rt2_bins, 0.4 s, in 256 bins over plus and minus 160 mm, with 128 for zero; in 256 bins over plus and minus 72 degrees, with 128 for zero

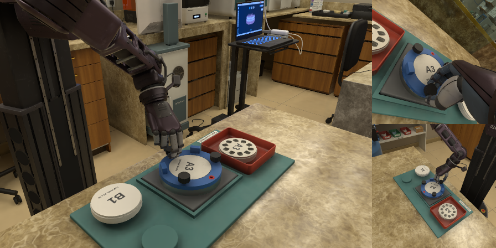R 441 -153 64, -2 1 -100, 79 -61 -2, 17, tips 10 23 104, 20 54 106, 5 52 104, -8 34 48, -18 34 44. Base. Camera 699 -678 427, -34 82 -45, 92 39 0

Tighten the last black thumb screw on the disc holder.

0 128 127 129 128 128 57 249 128 126 128 128 128 128 128 130 129 127 129 127 128 129 128 128 128 128
